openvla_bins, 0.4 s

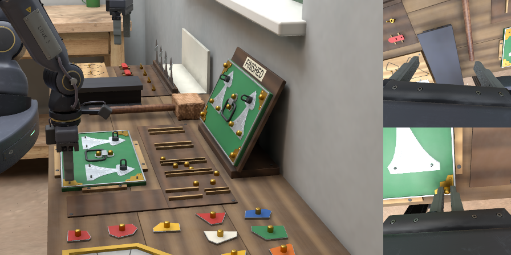R -275 103 1410, -1 95 32, 21 32 -92, 12. L -211 -277 1916, -1 95 32, -13 32 -94, 110. Base. Camera 590, 1 -95 -32

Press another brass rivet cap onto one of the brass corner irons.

128 137 131 128 128 128 0 128 128 128 128 128 128 255 128 128 128
